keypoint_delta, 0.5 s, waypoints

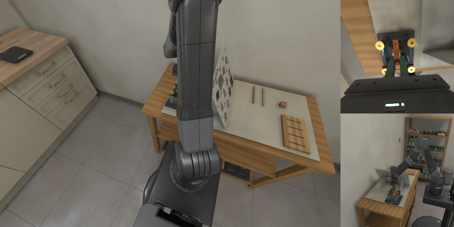R 70 578 594, 0 100 0, 93 -1 -37, 13. Base. Camera 728, 0 82 57, 100 0 0

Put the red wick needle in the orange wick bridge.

R500512501511501496488501505 B500500500
